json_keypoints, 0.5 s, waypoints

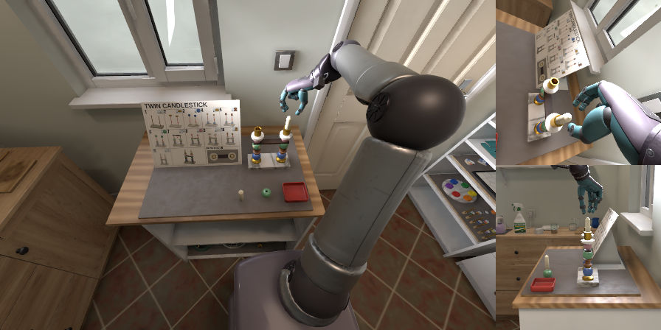R 607 -57 321, 0 0 -100, 60 80 0, 33, tips 15 23 124, 24 71 125, 6 70 125, -10 40 66, -22 39 60. Base. Head -4 52. Camera 18 148 753, 62 -4 -78, -7 -100 0
{"arm": {"points": [606.8, -57.3, 441.1, 591.1, -78.6, 321.1, 622.7, -36.4, 321.1], "thumb": [14.6, 23.1, 124.0], "index": [23.8, 71.2, 125.2], "middle": [6.1, 70.3, 124.9], "ring": [-9.9, 40.2, 66.2], "little": [-21.7, 39.2, 59.6]}, "base": [0.0, 0.0, 0.000], "head": [-0.071, 0.901]}

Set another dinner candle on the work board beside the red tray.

{"arm": {"points": [607.1, -56.8, 392.0, 591.4, -78.1, 272.1, 622.9, -36.0, 272.0], "thumb": [14.8, 23.6, 124.1], "index": [23.8, 71.7, 125.3], "middle": [6.1, 70.4, 124.8], "little": [-21.5, 39.3, 59.6]}, "base": [-0.1, 0.1, 0.000]}
